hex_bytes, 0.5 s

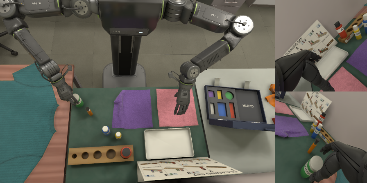R -265 897 311, 13 99 6, 42 0 -91, 68, tips 13 -1 105, 20 80 106, 5 81 106, -8 34 55, -18 33 50. L 278 822 258, -1 100 -10, 9 10 99, 81, tips 13 10 103, 18 -89 104, 3 -90 105, -11 -90 102, -24 -88 86. Base. Camera 1814, 9 93 36, 100 -9 0

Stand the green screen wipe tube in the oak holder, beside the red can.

7D68019338008008005088018558017FE7BB8017FF79F800800800800800800800800800800800800800000800800800800800800800800800800800800800800800800800800
